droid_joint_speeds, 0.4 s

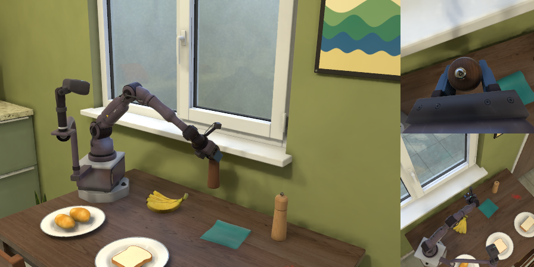R joints 31 43 11 79 48 55 -103, 533 -102 256, 47 57 -68, 77 -64 0, 45. Camera 680 -1630 802, -13 95 -28, 99 14 2

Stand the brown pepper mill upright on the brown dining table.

[0.07, 0.41, 0.09, 0.02, 0.10, -0.25, -0.41, 0.62]
